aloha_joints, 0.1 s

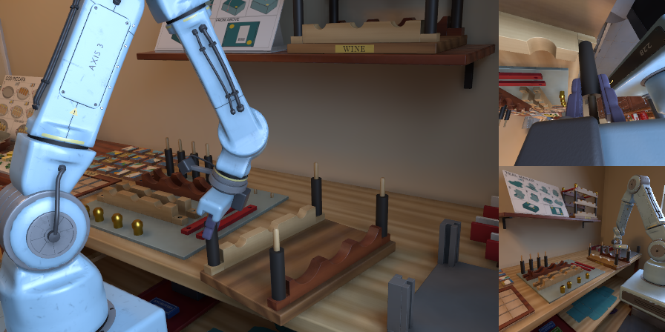R joints 14 23 -10 136 17 48 6, 351 -67 111, -13 35 -93, -93 -36 0, 22. Torso joints 585. Camera -258 -655 492, 74 60 -30, 61 -79 -6
[0.247, 0.395, -0.181, 2.381, 0.304, 0.836, 0.103, 0.30, 0.585]

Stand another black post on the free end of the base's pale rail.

[0.248, 0.397, -0.180, 2.382, 0.307, 0.833, 0.101, 0.49, 0.585]
